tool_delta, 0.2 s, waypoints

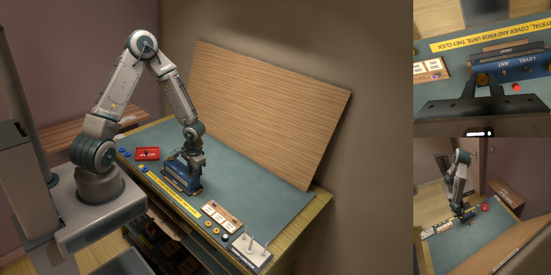R -7 788 884, 1 100 1, -62 0 78, 26. Base. Camera 1700, 4 56 83, 100 -7 0

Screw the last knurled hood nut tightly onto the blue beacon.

R499500500499500499474 B500500500
